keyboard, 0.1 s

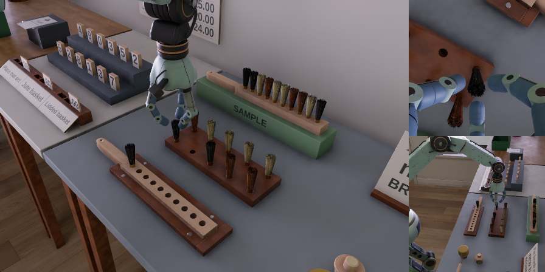R -57 428 636, 0 100 0, -69 0 72, 28, tips 0 -22 146, 19 11 146, -19 11 146. Base. Camera 507, 1 60 80, 100 -1 0

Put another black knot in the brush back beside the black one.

> f2 x7 index -1 -1 0 middle 1 -1 0
